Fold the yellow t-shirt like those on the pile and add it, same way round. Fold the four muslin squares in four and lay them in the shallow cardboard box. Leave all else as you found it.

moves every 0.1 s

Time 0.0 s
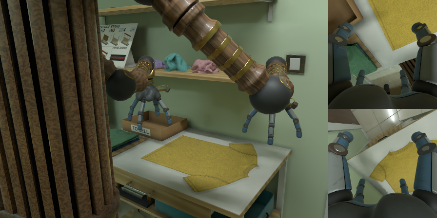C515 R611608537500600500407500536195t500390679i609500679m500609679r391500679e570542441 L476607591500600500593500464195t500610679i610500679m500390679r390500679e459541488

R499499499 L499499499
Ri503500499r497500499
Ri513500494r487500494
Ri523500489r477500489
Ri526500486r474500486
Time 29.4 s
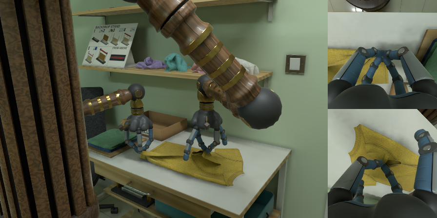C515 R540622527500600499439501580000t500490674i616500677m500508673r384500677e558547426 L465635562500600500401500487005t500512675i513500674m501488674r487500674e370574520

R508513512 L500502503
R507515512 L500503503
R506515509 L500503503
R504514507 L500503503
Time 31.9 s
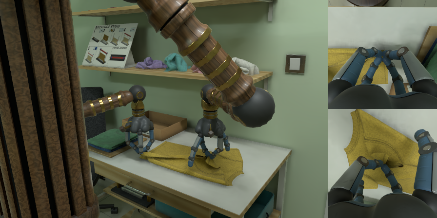C515 R545632534500600500439500580000t500490674i616500677m500507673r384500677e557548431 L466637565500600500401500487005t500512675i513500674m501488674r487500674e372574519

R492484490 L497499497
R489481487 L496500496
R488482486 L496500496
R489484485 L496499495
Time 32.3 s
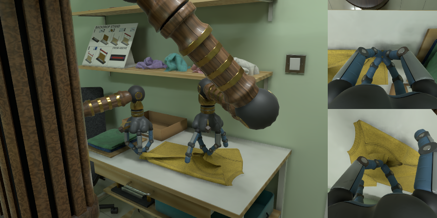C515 R541625529501600500439500580000t500490674i616500677m500507673r384500677e557548426 L465637563500600500401500487005t500512675i513500674m501488674r487500674e370574520

R488486485 L496499494
R488488485 L495500495
R488491484 L495500495
R487495483 L495499494
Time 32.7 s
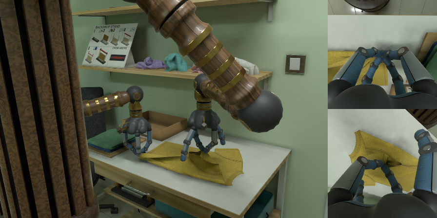C515 R536619522501600500439500580000t500490674i616500677m500507673r384500677e557548420 L463637561500600500401500487005t500512675i513500674m501488674r487500674e367573521

R486498482 L494500493
R484499480 L493502492
R483500478 L493503491
R483501477 L493503491
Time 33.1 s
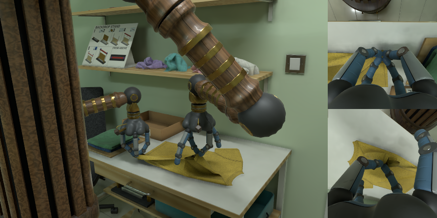C515 R530619513501600500439500580000t500490674i616500677m500507673r384500677e556548412 L461638558500600500401500487005t500512675i513500674m501488674r487500674e363572522

R485501479 L493504492
R488502483 L494504493e493498505
R493503492 L497502496
R499503500
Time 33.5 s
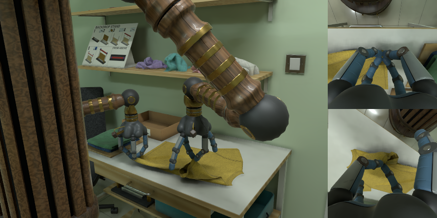C515 R525620506501600500439500580000t500490674i616500677m500507673r384500677e555548406 L459639555500600500401500487005t500512675i513500674m501488674r487500674e359571523

R505504508 L500499502
R510506515 L501499504
R513507519 L503499505
R514508521 L503499505
